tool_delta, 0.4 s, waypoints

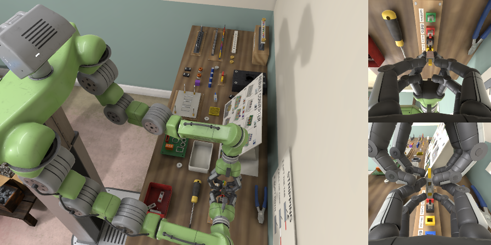R 160 1037 487, 17 34 92, 98 -1 -18, 10, tips 19 -13 146, 18 14 146, -18 13 146, -18 -13 146. L 159 1010 487, -6 94 -32, 98 0 -19, 13, tips 18 15 131, 18 -14 130, -18 -26 131, -18 13 130. Base. Camera 1990, 0 78 63, 100 0 0

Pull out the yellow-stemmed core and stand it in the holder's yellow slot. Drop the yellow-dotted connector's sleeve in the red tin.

R500500500500500500490t500524487i500464479m500466479r500534480 L500500500500500499489t500495500i500507500m500500500r500492500 B500500500
